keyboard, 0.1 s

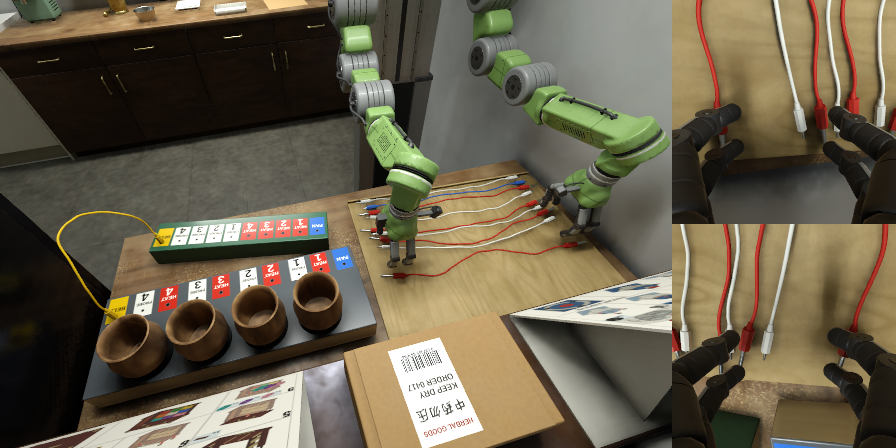R 114 630 485, -3 99 14, 18 14 -97, 77, tips 18 -46 147, 18 47 147, -18 46 147, -18 -46 147. L 556 630 565, -3 99 14, -19 -14 97, 76, tips 18 46 147, 18 -46 147, -18 -46 147, -18 46 147. Base. Camera 1544, -3 75 66, 100 4 0

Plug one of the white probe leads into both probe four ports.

R> a3 w17 x1 L> a2 w17
